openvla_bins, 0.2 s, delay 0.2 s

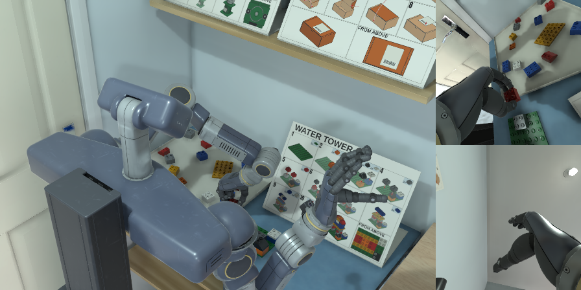R 313 62 1125, 91 -29 -30, -40 -83 -39, 96, tips 15 -12 123, 21 106 124, 4 106 125, -13 107 122, -28 104 102. L 49 175 1737, 0 82 58, 85 31 -43, 25, tips 15 -26 124, 24 -67 125, 7 -67 125, -10 -41 58, -21 -40 52. Base. Camera 1229, 1 -82 -58

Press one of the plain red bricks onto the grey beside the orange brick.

128 128 128 128 128 128 255 128 128 128 128 128 128 128 128 128 128 128 128 128 128 128 149 144 109 128 136 135 28 128 128 128 128 128 128 128 128 128 128 127 127 128 127 127 128 128 128
